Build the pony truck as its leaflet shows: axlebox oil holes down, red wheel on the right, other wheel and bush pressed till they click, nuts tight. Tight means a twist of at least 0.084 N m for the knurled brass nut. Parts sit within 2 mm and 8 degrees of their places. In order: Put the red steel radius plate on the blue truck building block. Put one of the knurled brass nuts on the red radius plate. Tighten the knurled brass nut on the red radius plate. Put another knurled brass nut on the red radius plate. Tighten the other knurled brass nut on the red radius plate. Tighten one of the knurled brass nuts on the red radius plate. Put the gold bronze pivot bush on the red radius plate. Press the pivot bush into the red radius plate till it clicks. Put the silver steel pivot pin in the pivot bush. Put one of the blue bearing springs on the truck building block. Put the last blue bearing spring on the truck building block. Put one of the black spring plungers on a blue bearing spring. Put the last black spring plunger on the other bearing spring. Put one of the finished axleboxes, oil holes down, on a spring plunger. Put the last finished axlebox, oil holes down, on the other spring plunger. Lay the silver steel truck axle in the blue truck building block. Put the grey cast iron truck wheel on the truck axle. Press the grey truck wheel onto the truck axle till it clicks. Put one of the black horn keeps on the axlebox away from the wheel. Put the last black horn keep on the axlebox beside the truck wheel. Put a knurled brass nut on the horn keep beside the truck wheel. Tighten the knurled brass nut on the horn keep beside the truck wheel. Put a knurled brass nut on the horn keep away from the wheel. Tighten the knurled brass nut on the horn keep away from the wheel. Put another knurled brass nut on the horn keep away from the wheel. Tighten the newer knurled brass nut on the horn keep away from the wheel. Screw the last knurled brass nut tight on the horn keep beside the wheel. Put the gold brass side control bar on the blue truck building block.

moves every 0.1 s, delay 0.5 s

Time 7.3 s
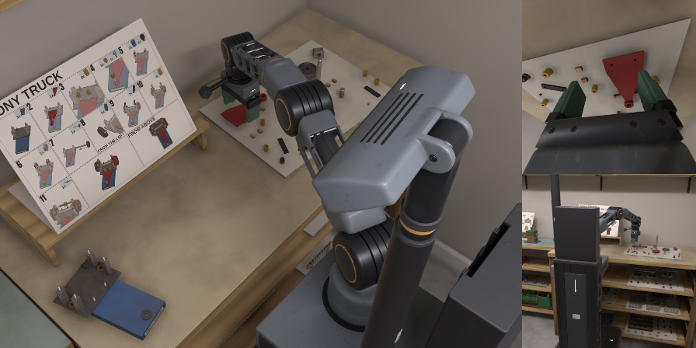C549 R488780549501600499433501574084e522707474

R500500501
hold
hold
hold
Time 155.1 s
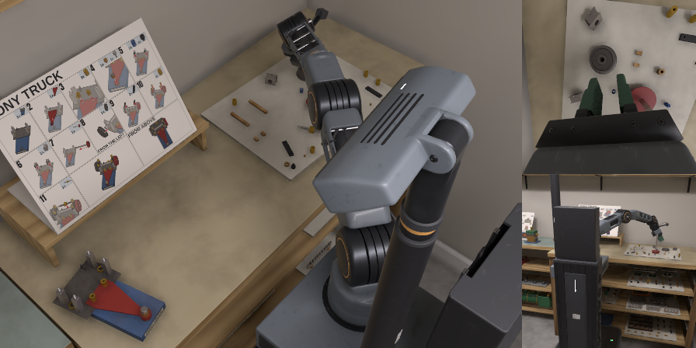C549 R535768587524585547589500455026e538712481

R499482497
R497482495
R496492494
R495506493
R497519495
R498525497
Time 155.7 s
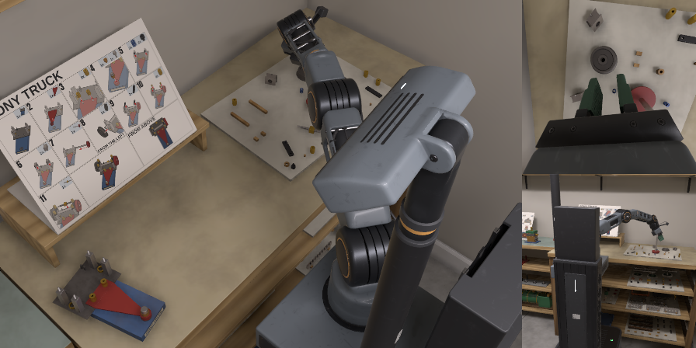C549 R535766586524585548589500455026e538711480

R499529499
R499529500
R500529500
R500526500
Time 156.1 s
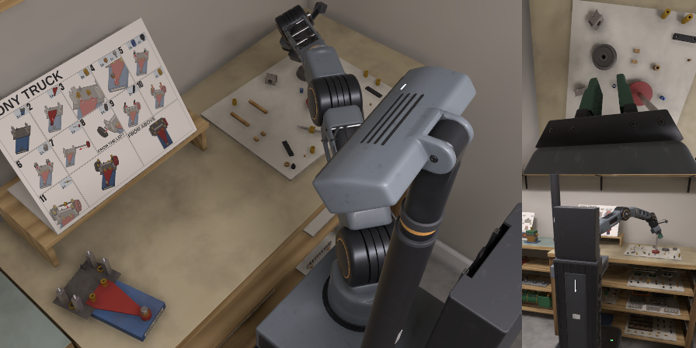C549 R533763584524585548589500455026e538706478

R500520500
R500513500
hold
hold
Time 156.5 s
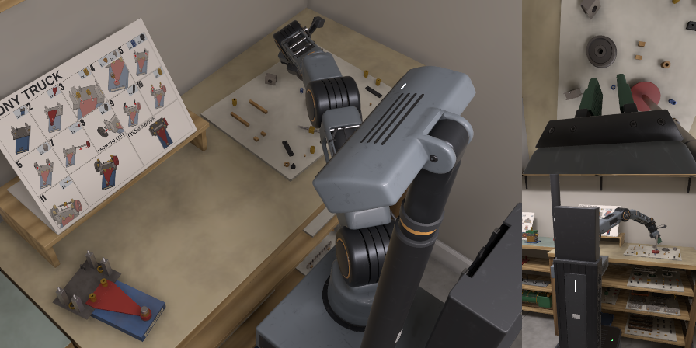C549 R533774583524585547589500455026e537710479

hold
R500500500
hold
hold
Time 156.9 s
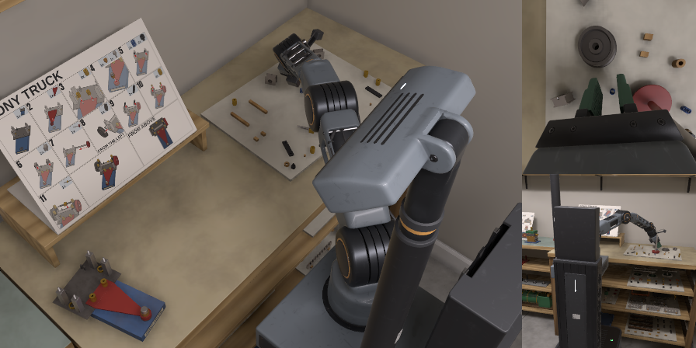C549 R533782583524585547589500455026e537713481

hold
R500502500
R500504500
R500507500
R500508500
R500507500
R500505500
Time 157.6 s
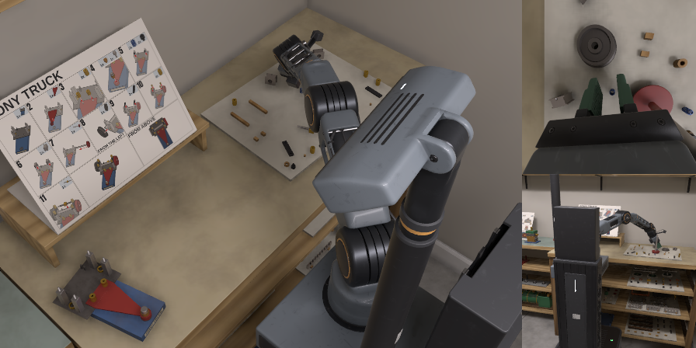C549 R533783583524585548589500455026e537714481

hold
hold
R500499500500500500497
R500499500500500500496
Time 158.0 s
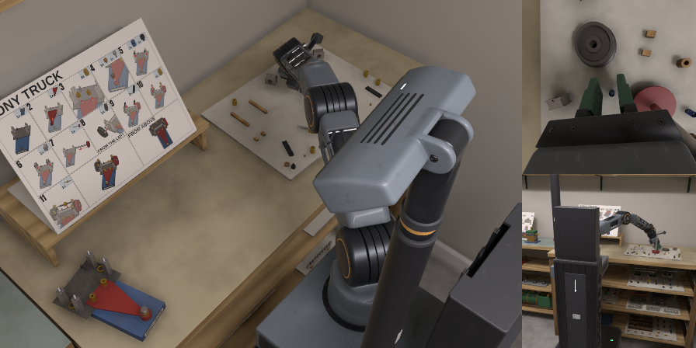C549 R533786583524585547589500455026e537715481

hold
hold
R500500500500500500497
hold
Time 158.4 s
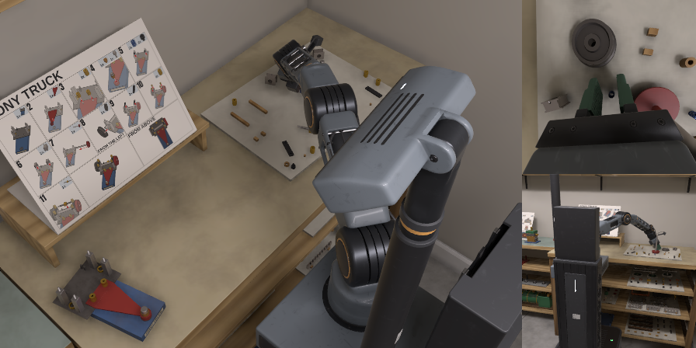C549 R533787583524585547589500455026e537716482

R500500500500500500497
hold
R500500500500500500497
hold
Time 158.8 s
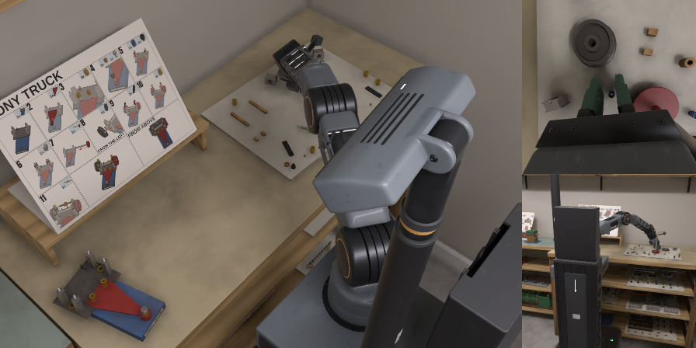C549 R533787583524585547589500455019e537716482

R500500500500500500497
hold
R500500500500500500497
hold
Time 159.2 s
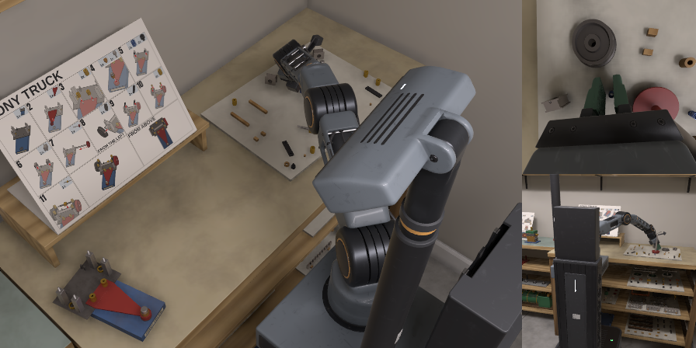C549 R533787583524585547589500455013e537716482

hold
hold
R500497500
R500493500
